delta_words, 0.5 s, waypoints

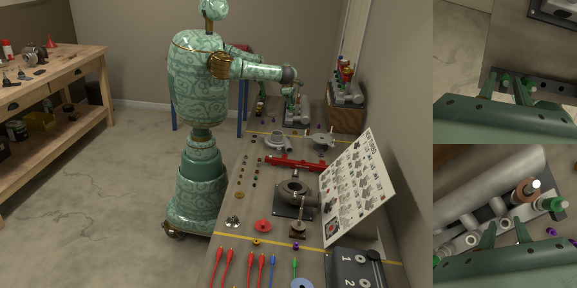R 442 781 1791, 22 97 -12, -46 -1 -89, 37. L 317 803 2082, 25 97 -6, -21 0 -98, 37. Base. Camera 851, 0 50 86, 100 0 0

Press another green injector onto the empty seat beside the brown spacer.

R right 0 L up 1 tipaway 0 close 37 B500500500
